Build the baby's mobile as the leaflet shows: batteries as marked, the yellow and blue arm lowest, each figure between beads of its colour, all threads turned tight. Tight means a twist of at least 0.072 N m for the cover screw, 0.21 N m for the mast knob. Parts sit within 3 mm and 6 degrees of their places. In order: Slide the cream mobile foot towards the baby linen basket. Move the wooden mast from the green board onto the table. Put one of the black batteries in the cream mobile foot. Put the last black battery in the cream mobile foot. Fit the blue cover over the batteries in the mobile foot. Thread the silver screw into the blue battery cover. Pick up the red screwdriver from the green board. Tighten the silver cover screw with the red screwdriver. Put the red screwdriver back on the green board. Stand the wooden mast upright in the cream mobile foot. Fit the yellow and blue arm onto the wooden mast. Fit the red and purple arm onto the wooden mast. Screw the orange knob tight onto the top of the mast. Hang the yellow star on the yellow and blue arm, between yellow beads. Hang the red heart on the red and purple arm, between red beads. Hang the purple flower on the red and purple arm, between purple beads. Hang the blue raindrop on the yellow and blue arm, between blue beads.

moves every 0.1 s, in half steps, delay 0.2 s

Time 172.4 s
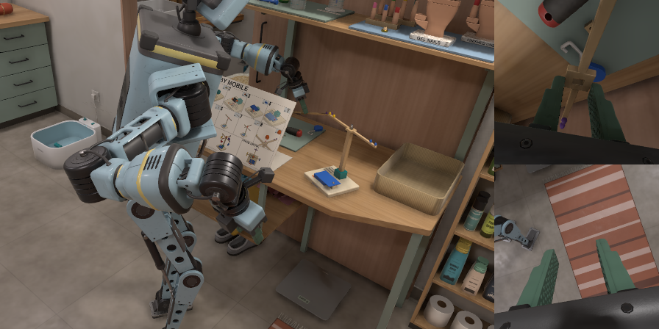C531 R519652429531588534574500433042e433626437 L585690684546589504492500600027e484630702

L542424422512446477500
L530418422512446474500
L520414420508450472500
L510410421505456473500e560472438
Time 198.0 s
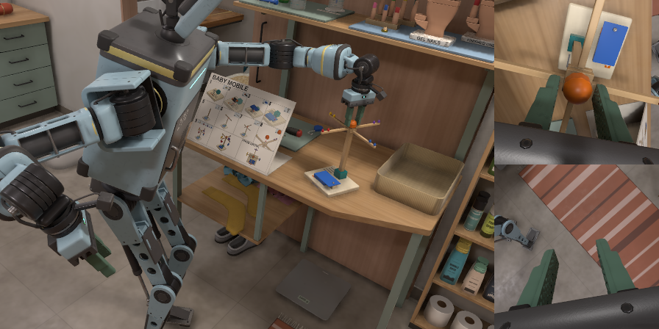C531 R451652400542588519542500409042e375626441 L610660594500600499412500452031e543614631

L500500500500510500500
L500500500500530500500
L500500500500558500500
L500502500500586500500
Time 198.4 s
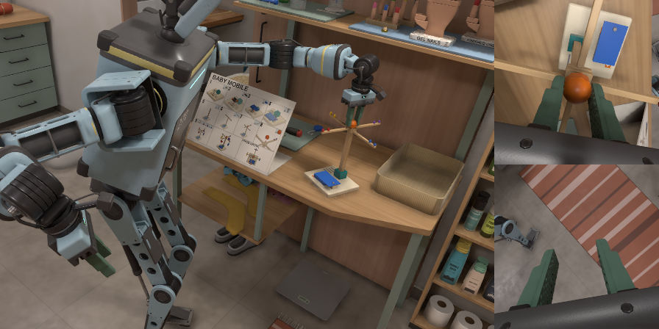C531 R451652400542588519542500409042e375626441 L610660594500600499409500458027e543614631

L500502500500602500500
L500502500500610500500
L500502500500614500500
L501502498500614500500
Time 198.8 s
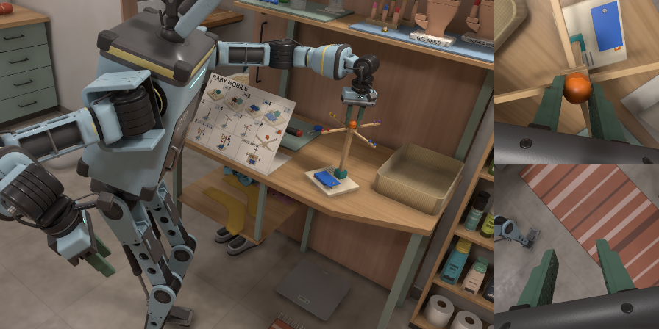C531 R451652400542588519542500409042e375626441 L610660594500600500401500511027e543613631

L500502500499614502500
L500502500499614502500
L500502500500612500500
L500502500500612500500
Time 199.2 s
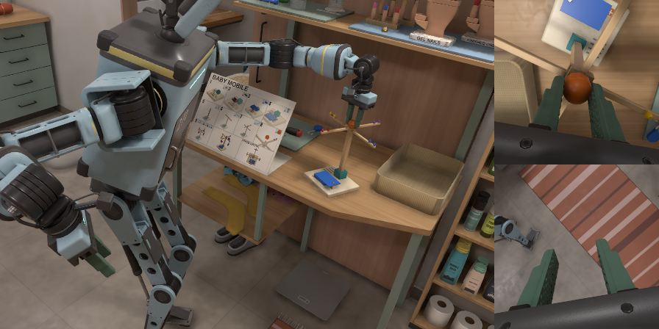C531 R451652400542588519542500409042e375626441 L610660594500600500452500588027e543613631

L500502500500614500500
L500502500500614500500
L500502500501614503500
L499502502501614503500
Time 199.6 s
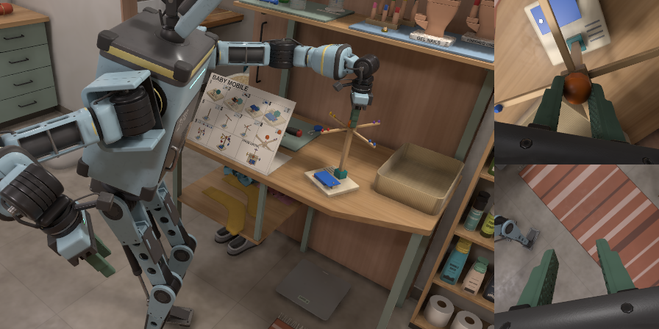C531 R451652400542588519542500409042e375626441 L610660594501600500533500594027e543613631

L499502502500614500500
L499502502499612502500
L499502502499614502500
L499502502500614500500
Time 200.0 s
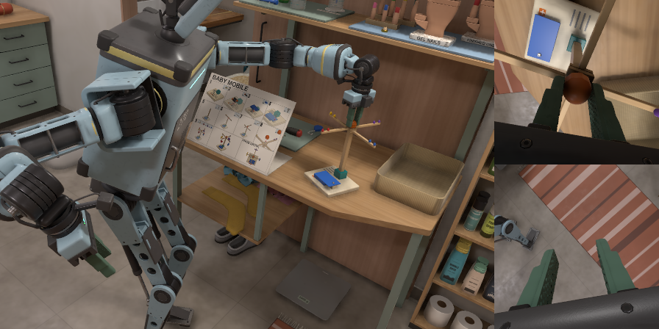C531 R451652400542588519542500409042e375626441 L610660594501600500588499547027e543613631

L499502502500614500500
L499502502502612501500
L500502500502612501500
L499502502502610501500
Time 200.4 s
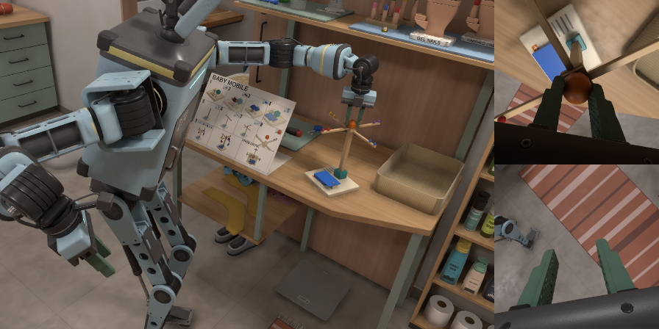C531 R451652400542588519542500409042e375626441 L610660594501600500590499456027e543612632

L499502502501596503500
L501502503501572503500
L501502503502544501500
L499502502
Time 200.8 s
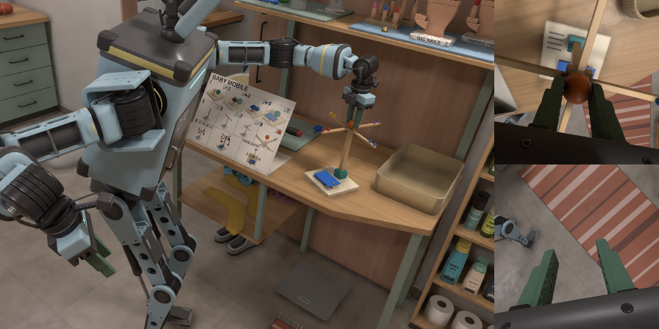C531 R451652400542588519542500409042e375626441 L610660594501600500542499409027e543612632

L499502502502504501500
hold
hold
L499502502502500501510
hold
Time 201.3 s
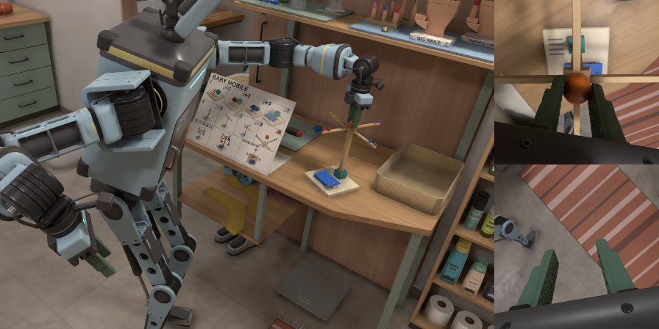C531 R451652400542588519542500409042e375626441 L610660594501600499523499403027e543612631

hold
L501498498500500500500
L501498498500490500500
L500498500500472500500
